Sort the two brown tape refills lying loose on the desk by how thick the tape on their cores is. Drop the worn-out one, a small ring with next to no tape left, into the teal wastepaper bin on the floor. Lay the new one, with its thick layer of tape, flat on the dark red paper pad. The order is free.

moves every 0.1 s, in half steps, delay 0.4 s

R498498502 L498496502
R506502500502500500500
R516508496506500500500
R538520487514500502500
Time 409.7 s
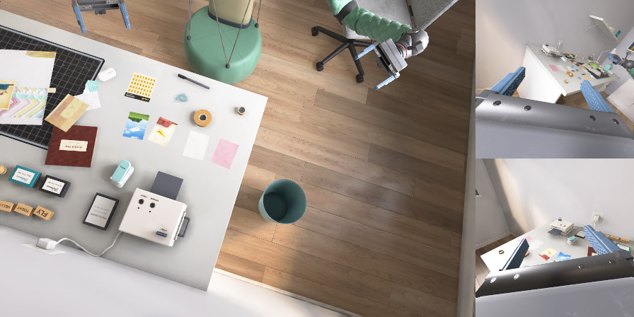C574 R419676396535507407409480464110e319696541 L624693382417507444444481580110e655762514

R562536479522502503500
R581550472528502503500 L500498502
R589558468532502503497
R593560466534502503500 L500496504
R593560466534502503496
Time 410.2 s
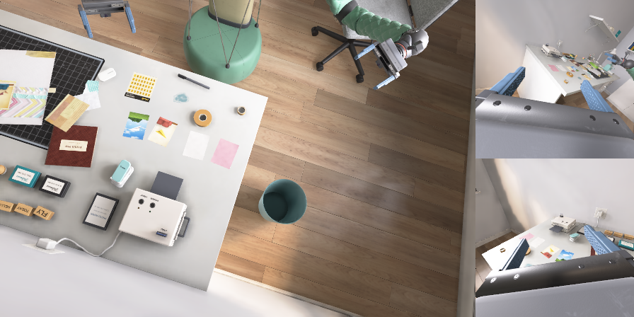C574 R426681393534516407409482463110e321696532 L624693382418507444444481580110e656762514

R591562466534502503500e563506386
R591562466536502505497e567506388 L498494504
R587564466534502505500
R589566464534502503500
R583570464530502503500
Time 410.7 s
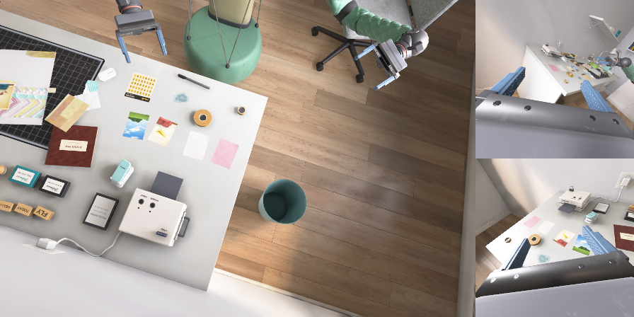C574 R452699382532546417408492461100e333696504 L624693382417507444444480580110e655762514

R585570462524500503500
R577570460514500502500
R571572458506500500497
R557568461502502500497
R545562467500500500497
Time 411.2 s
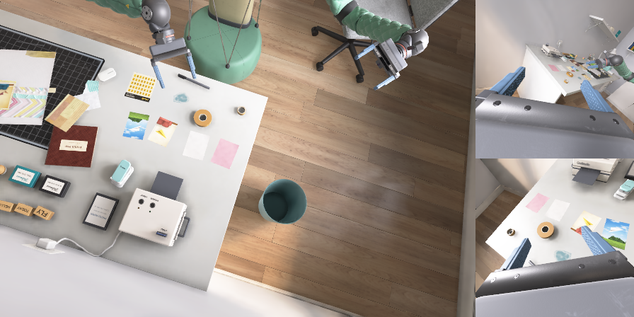C574 R472715373529566430408499461100e352698480 L624693382417507444444480580110e656762514

R529548475
R514530484
R502514492
hold
R500498502
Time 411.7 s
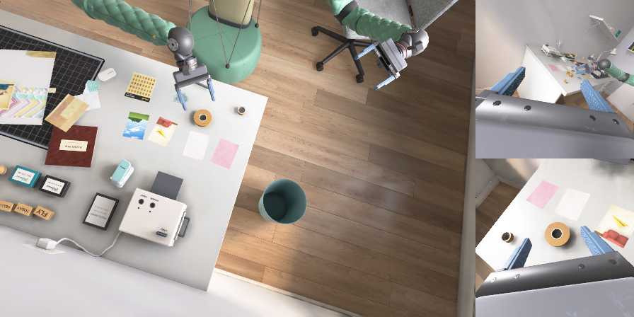C574 R487732363529568433408500461097e366706470 L624693382417507444444480580110e656762514

hold
hold
hold
hold
R496494504
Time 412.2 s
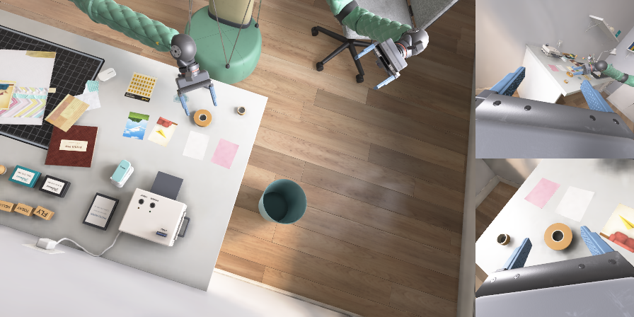C574 R487735362529568432408500461097e367707470 L624693382417507444444481580110e656762514

R496492504
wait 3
R502508498
R504520492
R508534484
R507540478500502500485
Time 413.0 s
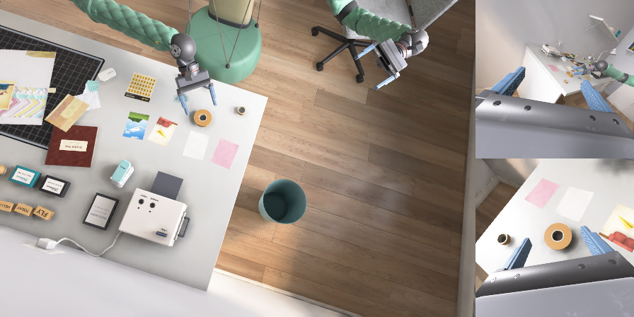C574 R487734362529568432408500461097e367707470 L624693382417507444444481580110e656762514

R508532482
R504520490
R500506498
hold
hold
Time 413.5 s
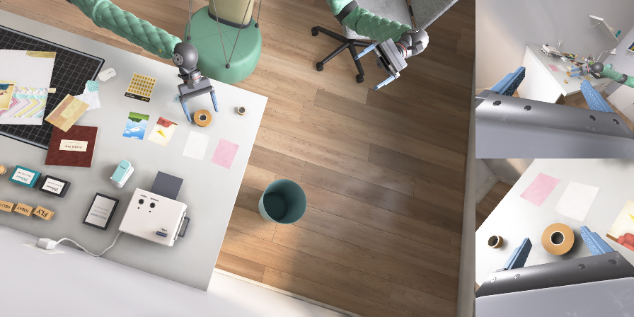C574 R489743357528568432408500461082e370710469 L624693382417507444444480580110e656762514

R500496502500500500480
hold
hold
hold
R498496502500500500494
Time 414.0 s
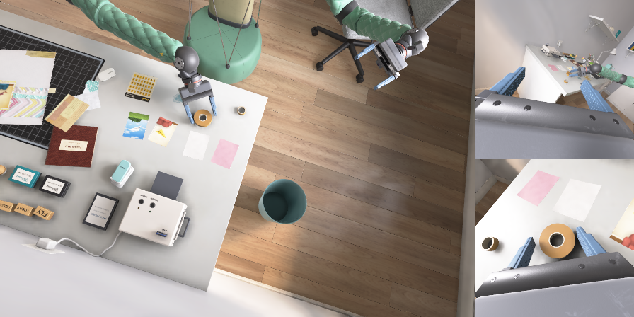C574 R489744357528568432408500461067e371711468 L624693382417507444444481580110e656762514

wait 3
R498486502e506506498
R496472502
R490454500
R482440496
R478446495
R480464496
hold
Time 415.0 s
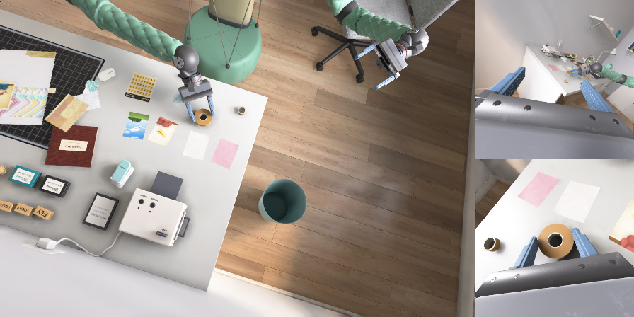C574 R488741357528568432408500461067e370709468 L624693382417507444444481580110e656762514

R496492502
R500496502
hold
R498494502
R488492498498502498500
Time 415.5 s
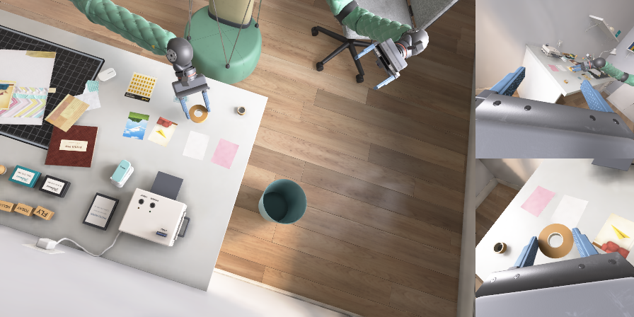C574 R484732356528568432408500461067e368705468 L624693382417507444444481580110e656762514

R472488495500504498500
R448484487500510500500
R426478480500514500500
R403478474500518500500
R395478470500520500500
R387480469498522500500
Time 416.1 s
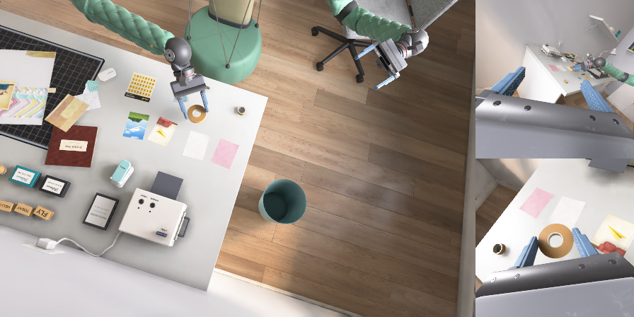C574 R481731355528568432407501463067e366704470 L624693382417507444444481580110e656762514

R387482469498522500500
R389486471500522500500
R389486469500522500500
R387490469500522500500
R389492471500522502500
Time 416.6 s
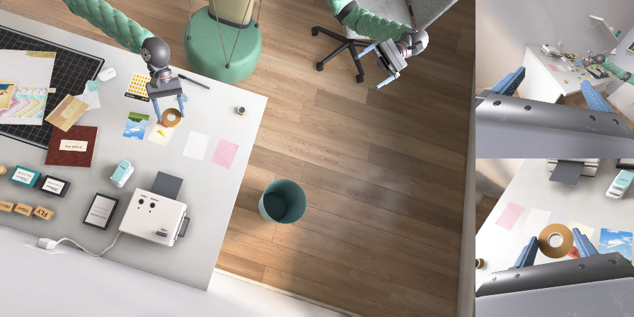C574 R456726347516568428402500479067e357700476 L624693382417507444444481580110e656762514

R389494471500522502500
R387494471500520500500
R389500471498520500500
R387504471498522500500
R387510473500522500500
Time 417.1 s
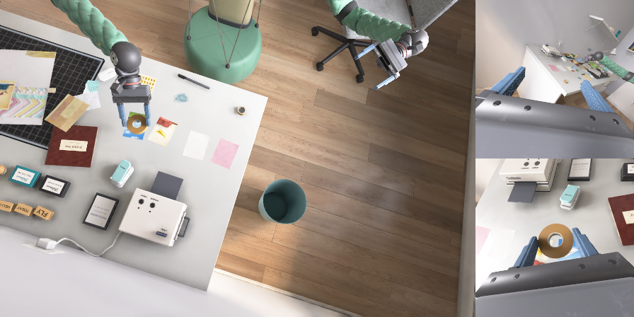C574 R425724338500568427400500500067e351697481 L624693382417507444444481580110e656762514

R389512473500522500500
R395520472500520500500
R399530474500518500500
R413538478498512500500
R430542484498508502500
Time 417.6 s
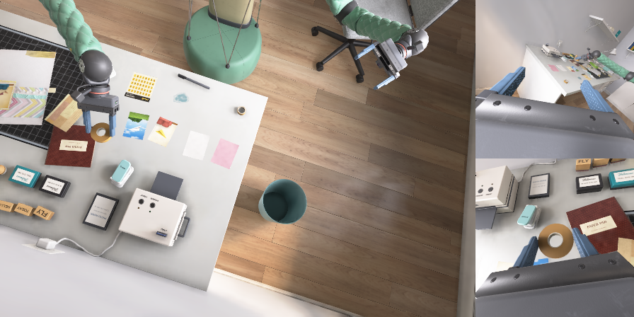C574 R396726330487568428402500518067e348696484 L624693382417507444444481580110e656762514

R456542489
R476540495
R488532500
R494520502
hold
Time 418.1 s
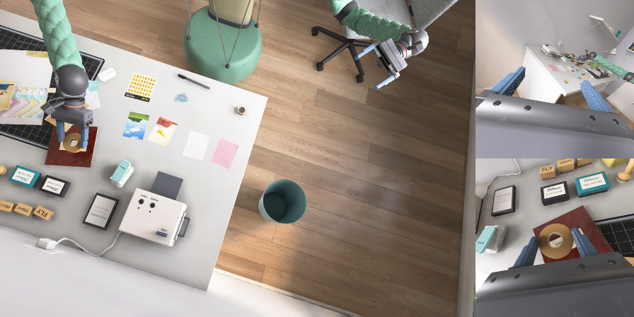C574 R377735325479568429404500528067e349699484 L624693382417507444444481580110e656762514

hold
hold
hold
R498498502500500498531
hold
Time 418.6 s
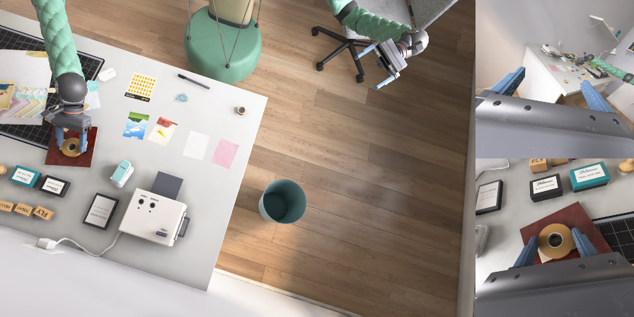C574 R375742324479568429404500528067e349701484 L624693382417507444444481580110e656762514

R498496502500500500500
R500496502
R500494504
R502484508
R502468516500500500509
R507442532
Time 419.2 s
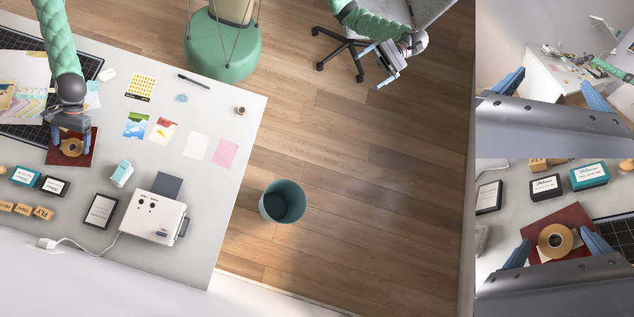C574 R375742324479568429404500528098e349701484 L624693382417507444444481580110e656762514

R513422548500500500503
R517412562
R520422566
R513442554
R509464536
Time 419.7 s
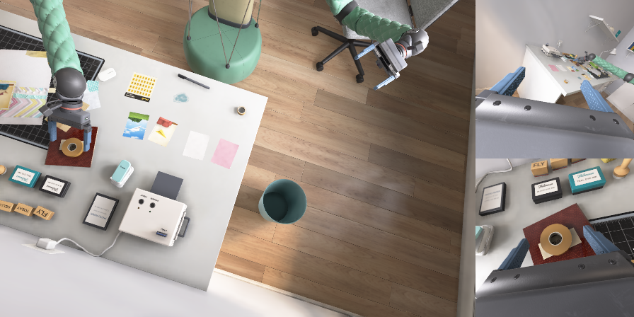C574 R376732330479568429404500528110e345698488 L624693382417507444444481580110e656762514

R504484518
hold
hold
hold
L488498502502498498500
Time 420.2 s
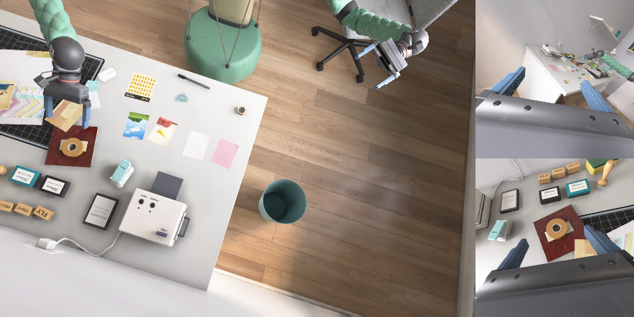C574 R380719341479568429404500528110e339693494 L624693382417507444444481580110e656762514

L472502503504494496500
R498498504 L446510501508490490500
L424514500512486486500
L404518500514482484500
L398522500516480482500
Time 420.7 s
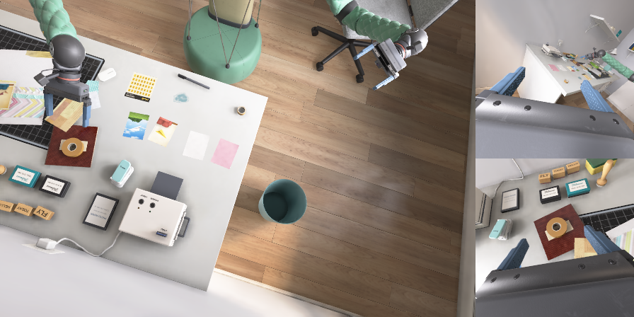C574 R380719341479568430404500528110e339693494 L622694382419509443442480579110e656762515

L396526500518480482500e536458491
L396524498518480480487e535454473
L396526498518480480500
L396524498516480482475
L394528498518480482500
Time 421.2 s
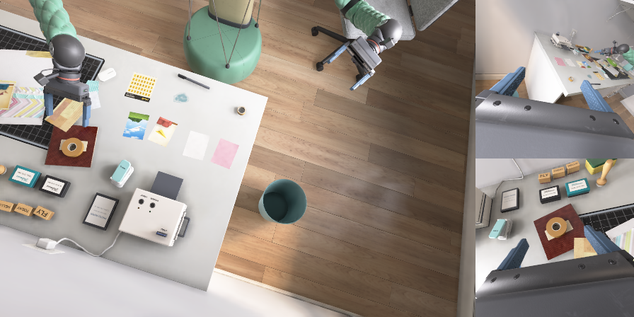C574 R380719341479568430404500528110e339693494 L599700381431528433428480566110e663755518

L398528498518480482488
L402528498516480482500
L406528498516480482490e503438386
L418526498514482484500e497438388
L428524498514484484500e464484395
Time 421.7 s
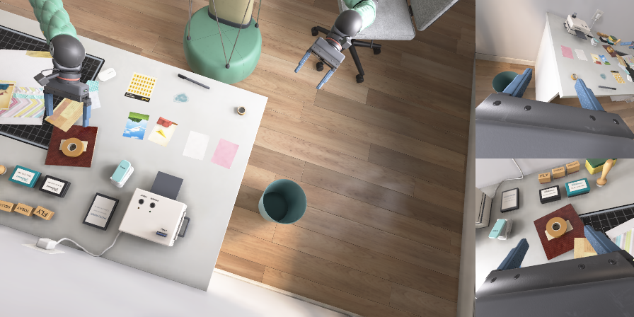C574 R380719341479568430404500528110e339693494 L569709380452551428413485548073e669744503

L428528498514486486500e422536400
L422530494514486486500e402552400
L416538492516484484500
R500496502 L414544488514484486500
L416550484510488490500
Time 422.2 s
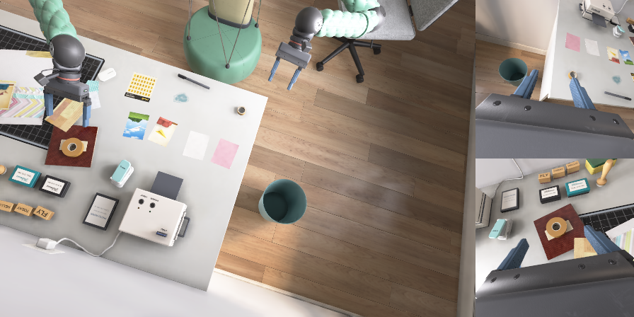C574 R380719341479568430404500528110e339693494 L551716379470564429406493534063e662738478

R500496502 L428552482506494494500
L448548479
L470540483
L486528488
L498512494
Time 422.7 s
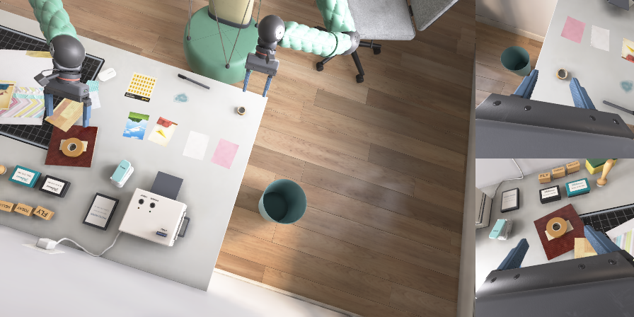C574 R380719341479568430404500528110e339693494 L530728374485573433403500522063e638749458

hold
R500496502 L500498502
hold
hold
L500496502
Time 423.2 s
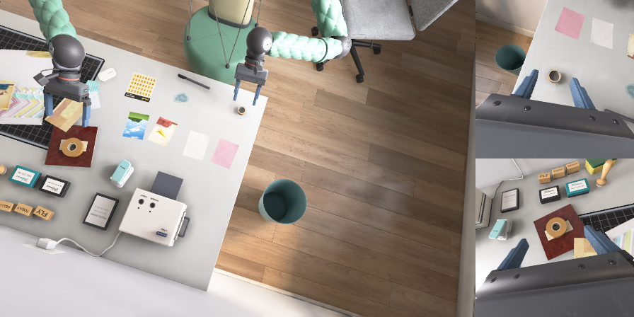C574 R380719341479568430404500528110e339693494 L526735371485573434403500522063e634752458

hold
L500494502
hold
L500494502
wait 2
L498508496
L496520490
R500498502 L494534482
L493540478500500500484
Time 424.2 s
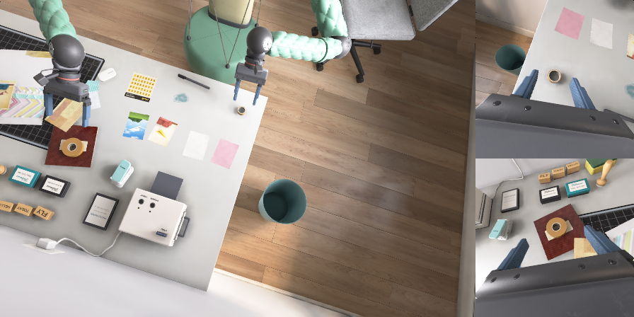C574 R380719341479568430404500528110e339693494 L526734371485573434403500522063e634752458

L494534482
L496518488498498500500
L498506496
L500500500
hold
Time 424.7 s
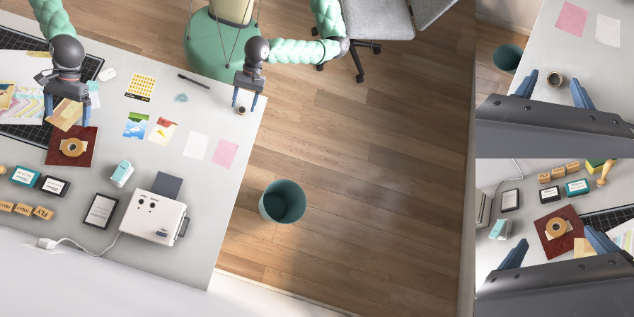C574 R380719341479568430404500528110e339693494 L525742367485573434403500522047e633754459

L500496502500500500481
L500496502
hold
hold
L500496502500500500494
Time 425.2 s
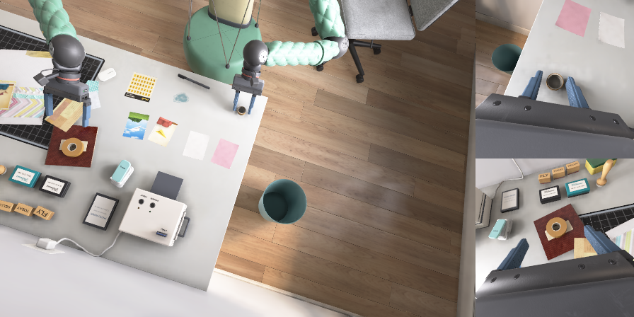C574 R380719341479568430404500528110e339693494 L525744366486573433402500522032e633755460

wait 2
L500486502500500500506
L502472500
L508452494
L514442488
L514448486
L512466488
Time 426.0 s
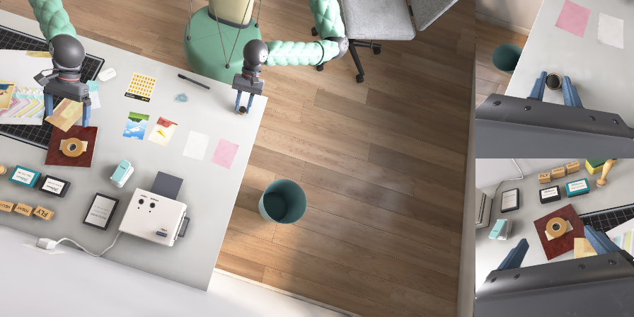C574 R380719341479568430404500528110e339693494 L525741366486573433402500522031e632754459

L508484494
hold
hold
hold
L508494494
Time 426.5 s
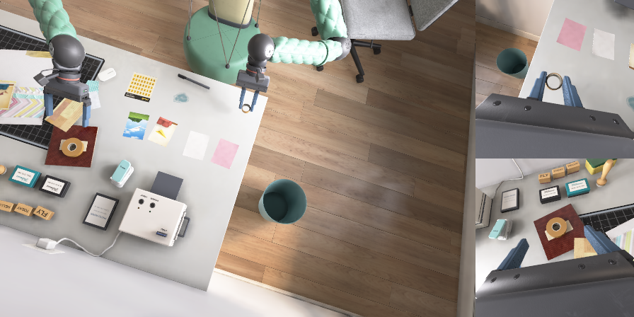C574 R380719341479568430404500528110e339693494 L528732363486573433402500522031e633750454

L520494482
L539492461
L555494445
L568496430498498500500
L576498422
L578502420498498500500
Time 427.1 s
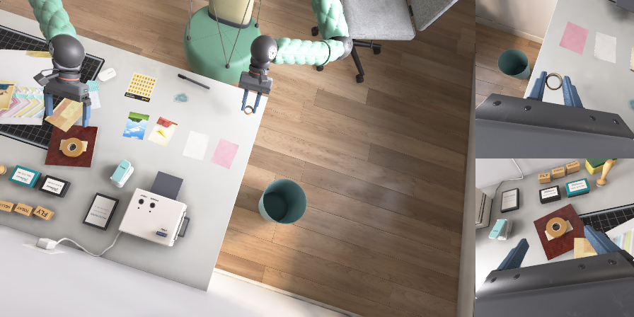C574 R380719341479568430404500528110e339693494 L533731357486573433402500522031e635748455

L580506420
L578514422498498500500
L578522422e502496500
L574530424498498500500e496502498
L572538424498498500500
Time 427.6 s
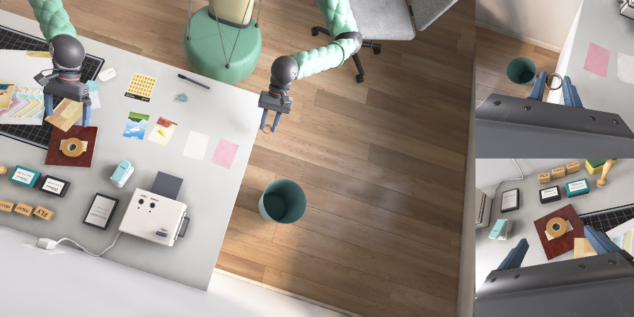C574 R380719341479568430404500528110e339693494 L550732339486573433402500521031e643741455

L570548428
L564554434498498500500
L561564439
L555572443498498500500
L549580451498496500500
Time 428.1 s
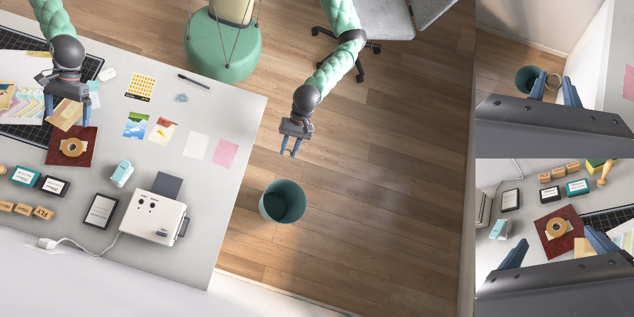C574 R380719341479568430404500528110e339693494 L571743317487572432402500519031e645740456

L545588455
L539594461498498500500
L533600465
L527602473498498500500
L523602477
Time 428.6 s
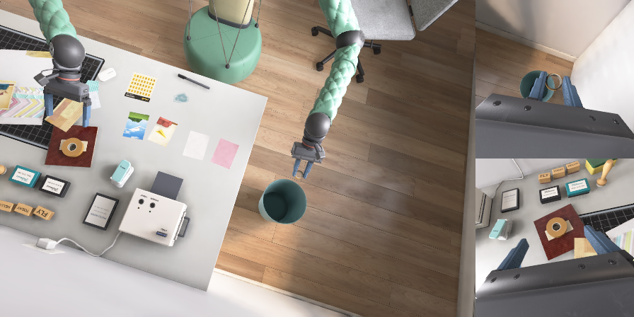C574 R380719341479568430404500528110e339693494 L584762304488572431401500517031e642742456

L520604482498498500500
L518604484
L512606488498498498500
L512610490
L508606492498498500500
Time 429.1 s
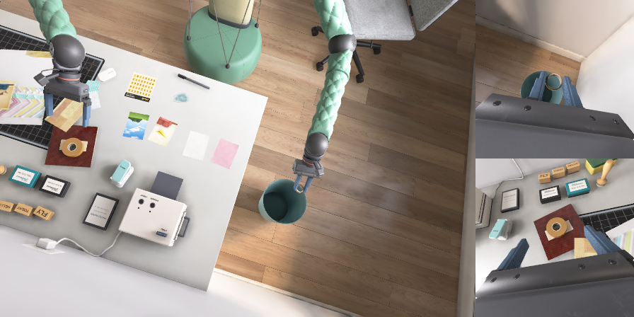C574 R380719341479568430404500528110e339693494 L592789296488571430401499516031e636748456

L510608492
L506610496500496500500
L506610496
L502606498498498500500
L502602500498498500500
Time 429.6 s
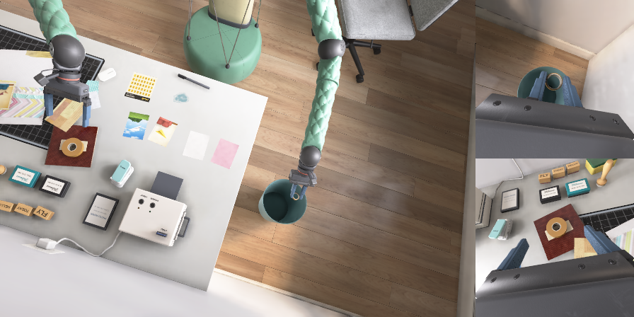C574 R380719341479568430404500528110e339693494 L595817293489570429401500515031e625755454

L500588502
L500570502
L500548504
L500526504
L500506504
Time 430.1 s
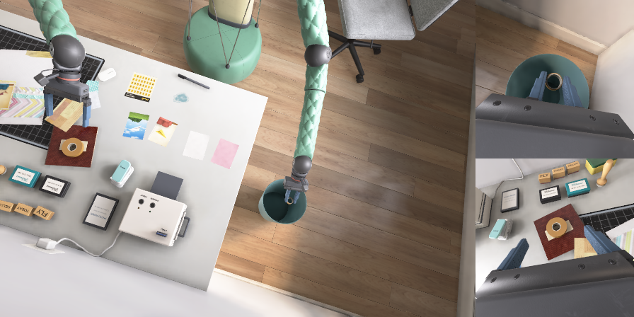C574 R380719341479568430404500528110e339693494 L596845292490570429401499513031e611758448

L498496504
hold
hold
L498494504500498500531
hold
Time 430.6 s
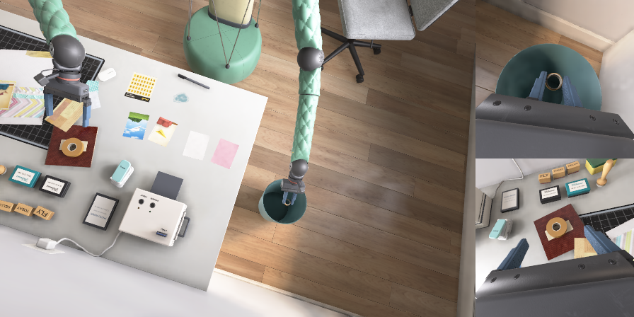C574 R380719341479568430404500528110e339693494 L596854292490570429401500513031e605758444

hold
hold
L500486508
L500476510
L502454518498500500534
L501426524
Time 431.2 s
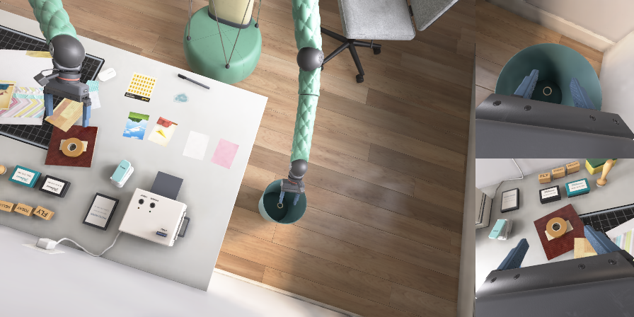C574 R380719341479568430404500528110e339693494 L596854292491570429401500512062e604758444

L503410534500502500540
L503400534500502500539e557506545
L503416530e543502535
L500444520500500500500
L500466512
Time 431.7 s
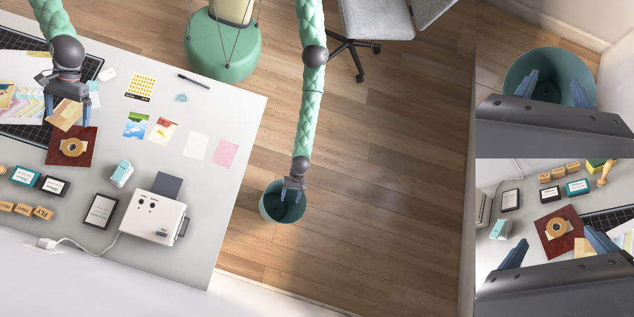C574 R380719341479568430404500528110e339693494 L596844295491569428401500512081e617760454

hold
R498496502
R498496504
hold
L500494502
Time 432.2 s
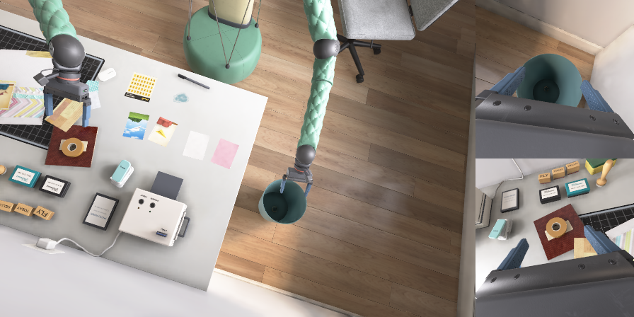C574 R380719341479568430404500528110e339693494 L597828301491570429401500513110e626760461

hold
hold
hold
hold
hold
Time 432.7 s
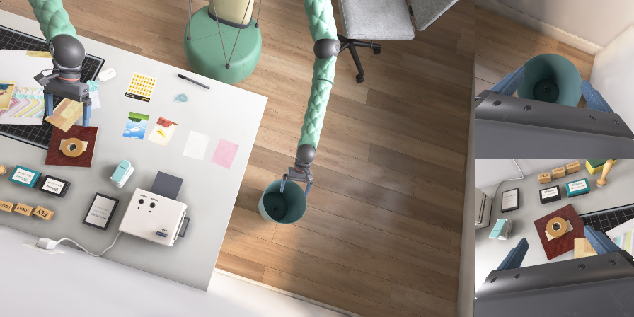C574 R380719341479568430404500528110e339693494 L597828301491570429401500513110e626760461

hold
hold
hold
hold
hold
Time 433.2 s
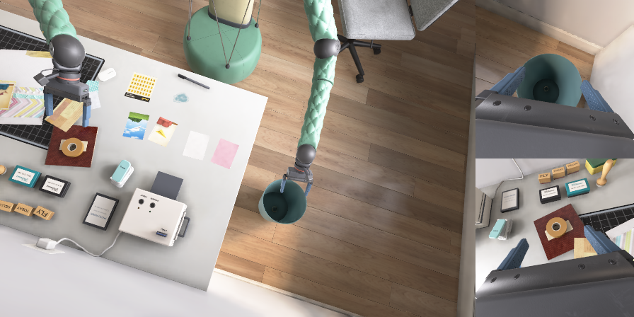C574 R380719341479568430404500528110e339693494 L597828301491570429401500513110e626760461

done
